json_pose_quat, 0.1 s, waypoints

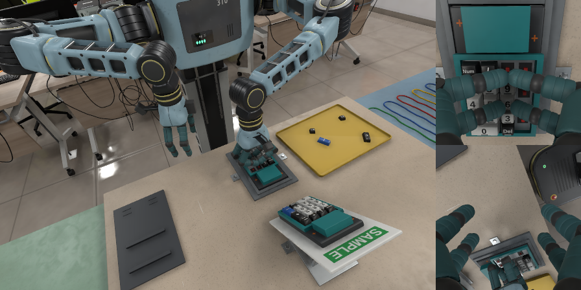R 368 -216 134, 0 0 -100, -90 43 0, 70, tips 19 -43 131, 19 43 131, -19 43 131, -19 -43 131. L 456 -46 28, 16 0 -99, -1 -100 0, 0, tips 19 7 108, 19 -7 108, -19 -10 108, -19 10 109. Base. Camera 817 -248 543, -67 18 -72, 39 91 -13
{"right": {"position": [0.368, -0.216, 0.134], "rotation": [0.001, 0.534, -0.845, -0.001], "gripper": 0.070, "thumb": [0.019, -0.043, 0.131], "index": [0.019, 0.043, 0.131], "middle": [-0.019, 0.043, 0.131], "ring": [-0.019, -0.043, 0.131]}, "left": {"position": [0.456, -0.046, 0.028], "rotation": [0.002, -0.997, 0.006, -0.082], "gripper": 0.000, "thumb": [0.019, 0.007, 0.108], "index": [0.019, -0.007, 0.108], "middle": [-0.019, -0.010, 0.108], "ring": [-0.019, 0.010, 0.109]}, "base": [0.000, 0.000, 0.000]}

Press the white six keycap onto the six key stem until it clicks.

{"right": {"thumb": [0.019, -0.044, 0.131]}, "left": {"position": [0.457, -0.046, 0.027], "rotation": [0.002, -0.996, 0.002, -0.087], "gripper": 0.001, "thumb": [0.019, 0.006, 0.108], "index": [0.019, -0.006, 0.107], "middle": [-0.019, -0.008, 0.108], "ring": [-0.019, 0.007, 0.107]}, "base": [0.000, 0.000, -0.001]}
